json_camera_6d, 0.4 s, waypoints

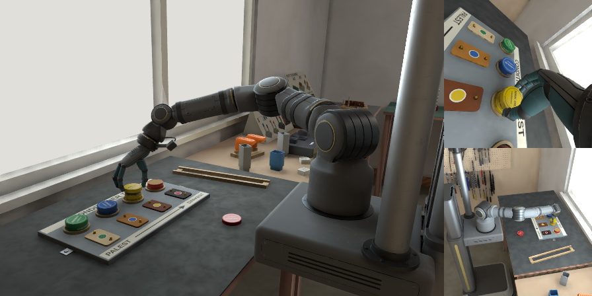R -255 107 1023, -2 96 28, -87 12 -48, 47, tips 13 8 104, 18 68 105, 3 68 105. Base. Camera 453, 2 -96 -28
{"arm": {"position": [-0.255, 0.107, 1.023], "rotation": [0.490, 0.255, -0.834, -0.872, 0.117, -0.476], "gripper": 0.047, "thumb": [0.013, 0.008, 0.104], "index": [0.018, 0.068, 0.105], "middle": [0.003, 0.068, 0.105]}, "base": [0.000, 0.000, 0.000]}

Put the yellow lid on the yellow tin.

{"arm": {"position": [-0.255, 0.114, 1.024], "rotation": [0.490, 0.255, -0.834, -0.872, 0.116, -0.476], "gripper": 0.032, "thumb": [0.013, 0.015, 0.104], "index": [0.018, 0.063, 0.105], "middle": [0.004, 0.066, 0.105]}, "base": [0.000, 0.000, 0.000]}
